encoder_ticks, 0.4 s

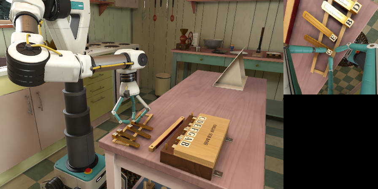R joints 57 41 -79 112 -125 87 76, 421 -94 -4, 13 -2 -99, -99 11 -13, 29, tips 0 -21 168, 18 10 168, -18 10 167. Torso joints 410. Base. Camera 804 -779 438, -42 84 -35, 89 45 1
2699,2511,1146,3318,623,3034,2908,29,0,-21,168,18,10,168,-18,10,167,410,0,0,2048

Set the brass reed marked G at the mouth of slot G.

2689,2512,1140,3322,611,3028,2914,28,0,-21,168,18,10,168,-18,10,167,410,0,0,2048
